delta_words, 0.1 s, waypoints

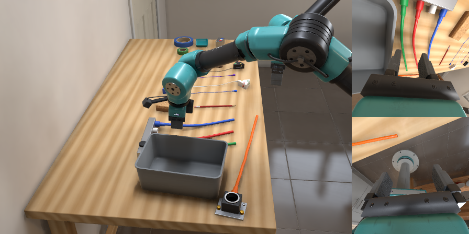R 358 673 1302, 0 100 0, 29 0 96, 94. L -24 704 1069, -6 94 32, 12 -31 94, 42. Camera 846, -2 54 84, 100 4 0

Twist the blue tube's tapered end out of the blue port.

R right 0 ccw 1 L left 24 down 13 away 57 tipaway 3 tipleft 1
